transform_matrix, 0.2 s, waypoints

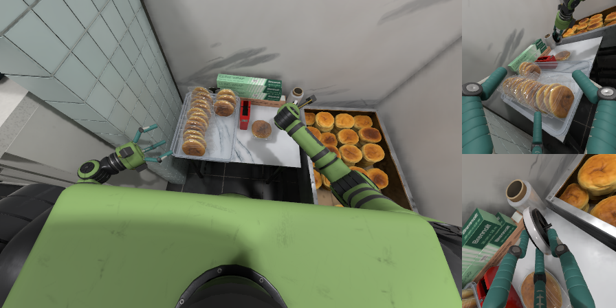R 600 -222 114, 70 -31 -64, -41 -91 -1, 33. L 358 265 199, 64 -76 -11, -76 -65 0, 102. Camera 108 5 696, 39 4 -92, 9 -100 0
right matrix: 0.584 -0.414 0.698 0.600 -0.271 -0.910 -0.313 -0.222 0.765 -0.006 -0.644 0.114; gripper: 0.033
left matrix: 0.076 -0.762 0.643 0.358 -0.085 -0.648 -0.757 0.265 0.993 0.003 -0.114 0.199; gripper: 0.102

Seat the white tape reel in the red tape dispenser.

right matrix: 0.726 -0.228 0.649 0.602 -0.161 -0.974 -0.162 -0.147 0.669 0.013 -0.743 0.147; gripper: 0.019
left matrix: 0.076 -0.762 0.644 0.358 -0.085 -0.648 -0.757 0.265 0.993 0.003 -0.114 0.199
